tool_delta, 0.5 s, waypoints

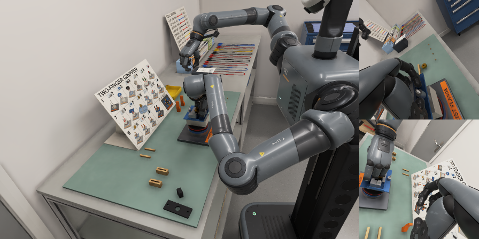R 19 408 1038, 0 100 0, -75 0 -66, 11, tips 17 27 108, 26 65 109, 6 44 75, -13 41 66. L 59 534 843, 2 100 7, -18 7 -98, 11, tips 17 -27 108, 26 -65 109, 6 -43 71, -13 -41 62. Base. Camera 660, -5 55 83, 100 9 0

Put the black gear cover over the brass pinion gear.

R500500500500500500501t500500500i499500500m500500500r500500499 L500503493500500500501t500500500i500499500m500500504r500501505 B500500500
